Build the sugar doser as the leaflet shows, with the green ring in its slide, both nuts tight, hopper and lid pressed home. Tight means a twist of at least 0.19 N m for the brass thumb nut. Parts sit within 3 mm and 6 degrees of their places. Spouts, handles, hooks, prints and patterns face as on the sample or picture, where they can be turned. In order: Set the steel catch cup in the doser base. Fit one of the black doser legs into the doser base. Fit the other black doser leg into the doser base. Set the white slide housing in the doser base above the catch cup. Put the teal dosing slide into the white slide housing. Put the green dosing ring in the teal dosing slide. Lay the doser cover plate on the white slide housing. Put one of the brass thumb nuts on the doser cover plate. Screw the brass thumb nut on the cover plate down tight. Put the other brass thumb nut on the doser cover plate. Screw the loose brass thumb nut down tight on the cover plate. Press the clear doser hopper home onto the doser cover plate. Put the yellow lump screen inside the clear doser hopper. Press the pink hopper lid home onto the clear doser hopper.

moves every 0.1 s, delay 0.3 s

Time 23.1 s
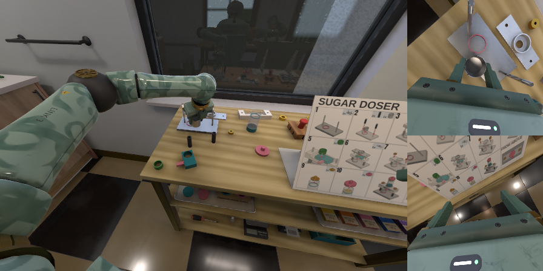C541 R606556279523587544589500454110e630535198 L486593380480590539589500546042e434531324

L490509519
L494509512
L497509506
L499508501
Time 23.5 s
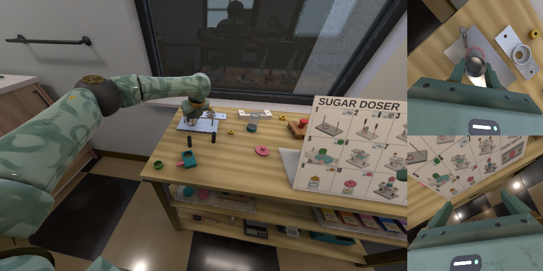C541 R606556279523587544589500454110e630535198 L481596389479590538589502545042e435535325

L500505499
hold
hold
hold
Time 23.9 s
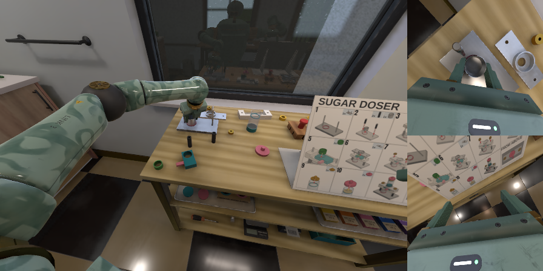C541 R606556279523587544589500454110e630535198 L480600392479590539589502545042e437538325

L499502499499500500516
hold
hold
hold
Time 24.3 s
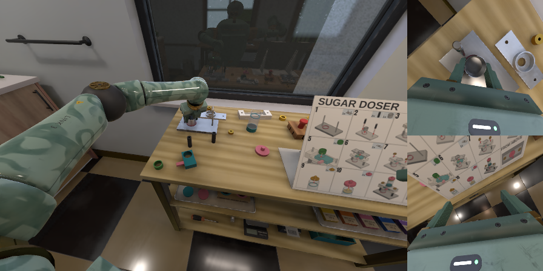C541 R606556279523587544589500454110e630535199 L480600393479590539589501545045e437538325

hold
hold
L502490495
L505480491
L506472488
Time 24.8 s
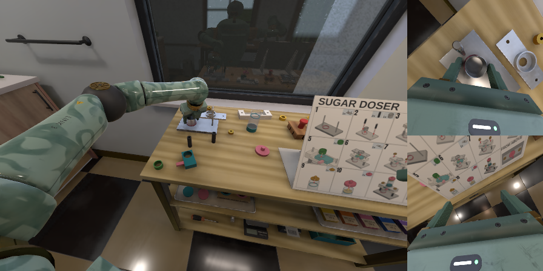C541 R606556279523587544589500454110e630535198 L480601392479590538589502545058e437538325

L507470486500501500500
L509472483500504500500e494480498
L512476479501509500500
L517484471502517500500
